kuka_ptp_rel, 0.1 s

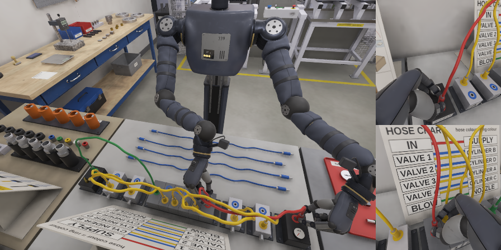R joints 47 -3 -50 69 -4 -69 101, 686 68 90, 35 46 -81, 80 -60 0, 2, tips 14 35 124, 16 57 126, 7 45 63, -10 43 55, -22 42 51. L joints 49 20 21 45 43 -83 -18, 674 356 89, -8 -62 -78, -100 6 6, 2, tips 12 -35 124, 16 -57 126, 7 -45 63, -10 -43 56, -22 -41 51. Torso joints 765. Base. Camera 940 94 674, -69 -20 -70, -24 97 -4

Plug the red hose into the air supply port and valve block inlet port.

R: GRIP(0.0)
L: GRIP(0.0)
L: SET_thumb({thumb_x 1.3, thumb_y 0.5, thumb_z 0.7})
